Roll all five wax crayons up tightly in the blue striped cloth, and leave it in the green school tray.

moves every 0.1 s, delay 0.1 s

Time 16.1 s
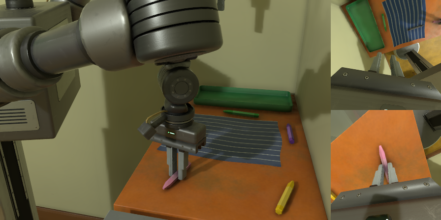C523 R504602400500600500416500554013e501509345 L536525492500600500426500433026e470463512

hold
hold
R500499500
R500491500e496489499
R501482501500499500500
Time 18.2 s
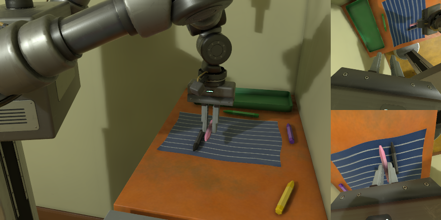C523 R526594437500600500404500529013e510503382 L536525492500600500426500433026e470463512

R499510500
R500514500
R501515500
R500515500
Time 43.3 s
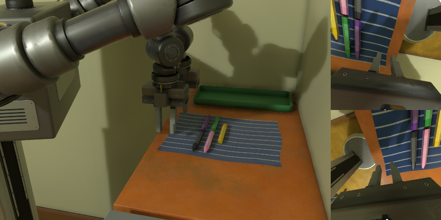C523 R498599442500600500596500471026e512507387 L508599476500600500404500529026e496494525

R499511500 L500511500
R500508500 L499508500
R501505500e500500502 L501504500
R503501499500500500474 L503502499500500500474
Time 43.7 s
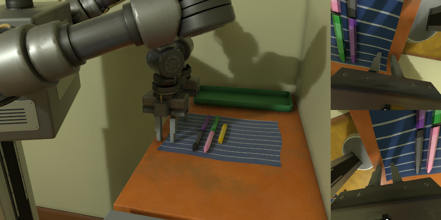C523 R498603442500600500596500471026e512510388 L508603476500600500404500529026e498497525

R505501498 L505501498
R507501498 L507500498
R506501498 L505501499
L503501500
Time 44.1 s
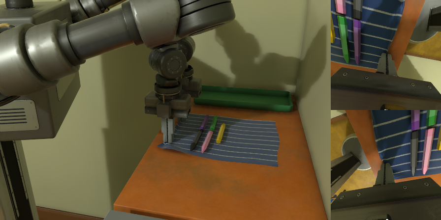C523 R500603441500600500596500471001e512509387 L510603475500600500404500529002e498497524

hold
hold
hold
R503494499 L503493499e497493498
R506486498 L507486498e494488498
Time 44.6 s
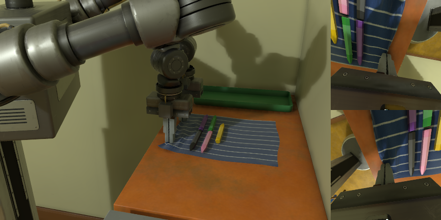C523 R500603441500600501596500471001e512509386 L511603475500600500404500529002e498498524

R512479496 L512479496e493486497
R517477494 L517477494e494488495
R525480492 L525479492e496491491
R530486491 L530486491e499497487
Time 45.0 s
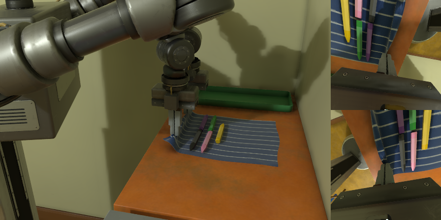C523 R506595439500600501596500471001e510503381 L517595473500600500404500529002e495492522

R531493491 L531493491e502502484
R528499492 L528499492
R522502493 L522502493
R517502495 L517503495
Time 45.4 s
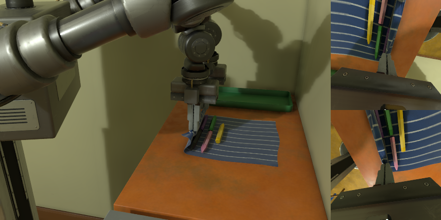C523 R518592436499600501596501471001e510503378 L529592469500600500404499529002e496494515

R514502496 L514502496
R514503496 L514502496
R514503496 L514503496
R514503495 L514504495
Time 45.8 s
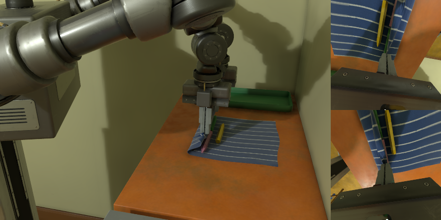C523 R524593434500600500596500471001e510504377 L535593467500600500404500529002e497497511

R514503495 L514503496
R514503496 L514503496
R513504496 L514504496
R513506496 L513506496e505515492
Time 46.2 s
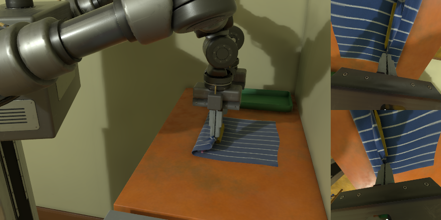C523 R530595432500600500596500471001e511506377 L541595466500600500404500529002e499500506

R511509497 L510508496e506517495
R508511498 L508511498e505515496
R506511499 L506512499e504513497
R504510499 L504511499e504513498
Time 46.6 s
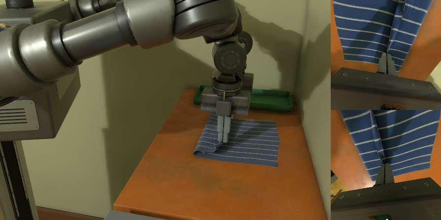C523 R535599431500600500596500471001e512509378 L545598464500600500404500529002e501507504

R502507499 L502507499
hold
hold
hold
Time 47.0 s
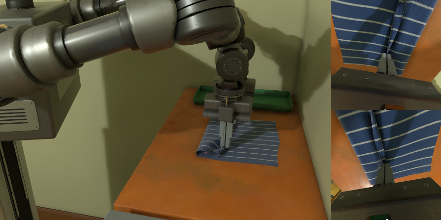C523 R535601430500600500596500471001e512510378 L546601464500600500404500529002e501509504

hold
hold
R496500501 L496500501
R491500502 L491499502
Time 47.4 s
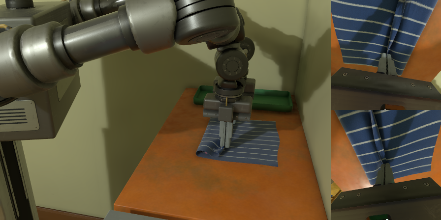C523 R535601430500600500596500471001e512510377 L546601464500600500404500529002e501509505

R488500504 L488499503
R488500504 L488500504
R489500504 L488501504
R489500503 L489501504
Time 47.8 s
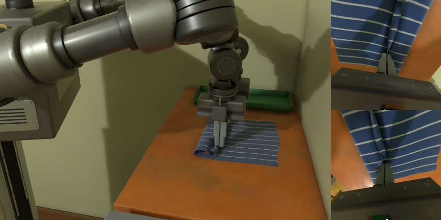C523 R531601432500600500596500471001e512510377 L542601465500600500404500529002e501507508

R488500503e499496502 L488500503
R487500504 L487500504
R483500505 L484500505
R480500506 L480500506
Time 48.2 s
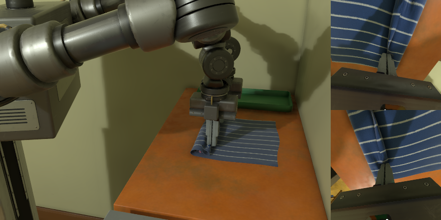C523 R527601433500600500596500471001e512509378 L537601466500600500404500529002e501506512

R478500506 L478500507
R477500507 L477500508
R476500507 L476500507
R477500507 L477500507
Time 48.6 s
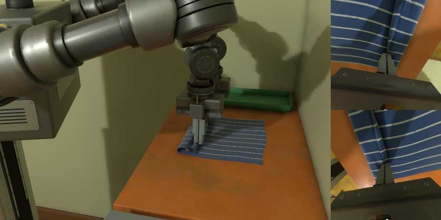C523 R517601436500600500596500471001e512509380 L527601470500600500404500529002e501504520

R479500506 L479500507
R482501505500500500513 L482500505500500500512e498496508
L491501503e498496503
R499501501 L499502500
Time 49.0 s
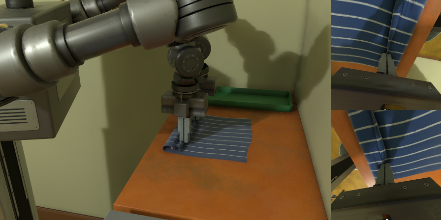C523 R509601438500600500596500471004e512509382 L520601472501600500404501529002e500503524

R504502499 L503502499
R505502498 L505502498
R505501499 L505501499
R504499499 L504499499
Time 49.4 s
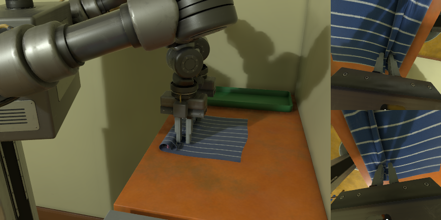C523 R510602438500600500596500471014e512509381 L520602472500600500404500529014e500503523

R503492499 L503492499
R503485500500501500506 L502485498500500500506
R498481505503501499500e495486496 L496482496498500501500
R492483512507500498500e496489493 L487483495495500502500
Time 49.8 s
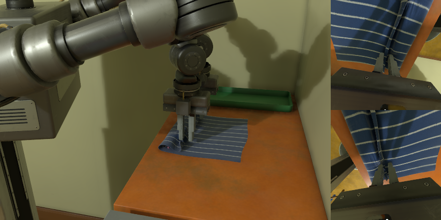C523 R511599438500600500596500471014e511508381 L522599471500600500404500529014e499501523

R484490521512500496500e498497492 L475490492491500503500
R478496527515500496500 L467496490489500503500
R480500524513500496500 L471500491490500503500
R486499517509500497500 L479500493493500502500
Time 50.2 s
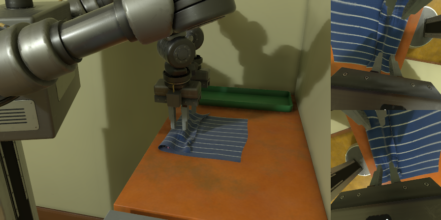C523 R504594447505598518595500470020e511507378 L511594468496599488404500529020e498501533

R492500509505500499500 L488500496496500502500
R496500505503500500500 L493500498498500501500
R499500502502500500500
hold
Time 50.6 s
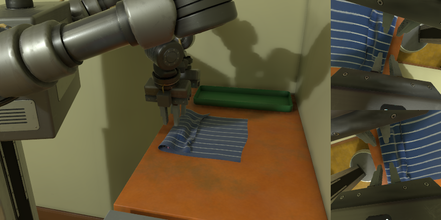C523 R501594451508597524595500470020e511508378 L506594466495598482404500529020e498502535

hold
R500507500 L501507499
R502513499 L503513499
R505513498 L506513498
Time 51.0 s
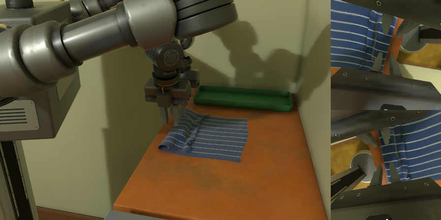C523 R501596451508597525595500470020e512510378 L506596466495598482404500529020e499504535

R509509497 L509508497
R513504496 L512504496
R516501495 L516501495
R518500494 L518500495e501499492
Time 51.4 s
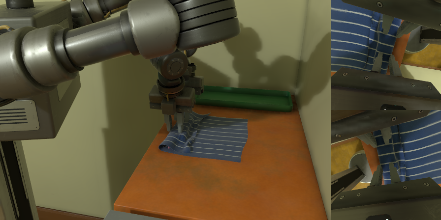C523 R506599449508597525595500470020e512513375 L511599465494598482404500529020e500506532

R519500494 L518500495e501499491
R518500494 L518500495e501499491
R518500495 L518500494
R518500495 L518500495
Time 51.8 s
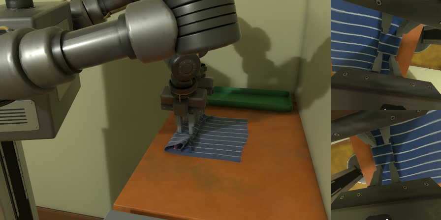C523 R512599447507597525595500470020e512514372 L517599463494598482404500529020e501506529

R518500495 L518501495
R518500495 L518500495
R518499494 L518499495
R517497494e498496496 L517496495
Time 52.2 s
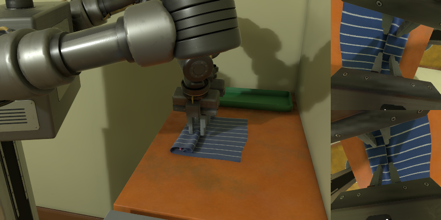C523 R521599445507597525595500470020e512515369 L526599460494598482404500529020e502507524

R514494496500500500516 L513493496500500500516
R500490500 L499490500
R484488505 L484489505
R470491510 L470492509
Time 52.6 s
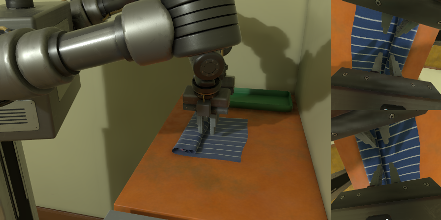C523 R524596444507597525595501470030e511512368 L528596459494598482404499529030e501505524

R463495512 L463496511
R468499510 L468499510e495493519
R478500507 L478499507
R487500503500500500500 L488500503
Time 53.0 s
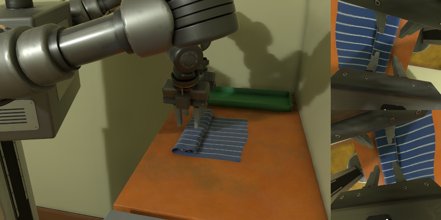C523 R512594448508597525595500470036e511510372 L516595463495598482404500529036e500503530

R493500501 L493500501
R497500501
hold
hold
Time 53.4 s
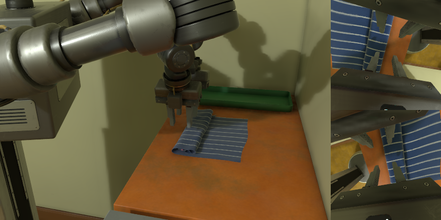C523 R508594449508597525595500470036e511510374 L513595464495598482404500529036e499503532

L500500500
hold
R499503500 L499503500
R498509500 L499510500
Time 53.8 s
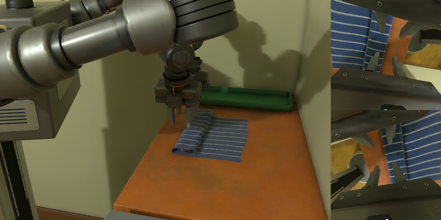C523 R508594449508597525595500470036e511510374 L513595464494598482404500529036e499503532

R501512500 L502513500
R508510498 L509510498
R516506495 L515505496
R521503493e499502490 L521502493
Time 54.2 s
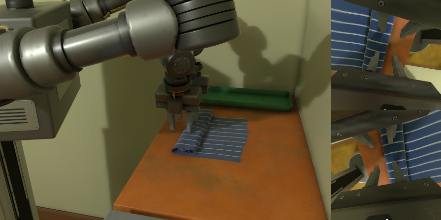C523 R510598448508597525595500470036e512514373 L515599464494598482404500529036e501506530

R525501492e498499491 L525500492
R527499492e498499491 L526500492
R527500492e499503491 L527500492
R526500492 L526500492
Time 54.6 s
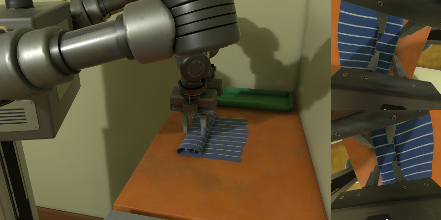C523 R519599445508597525595500470036e512513370 L524599461494598482404499529036e502507526

R526500492 L526500492
R527501492 L526501492
R526499493 L526499492
R524497493 L524497493
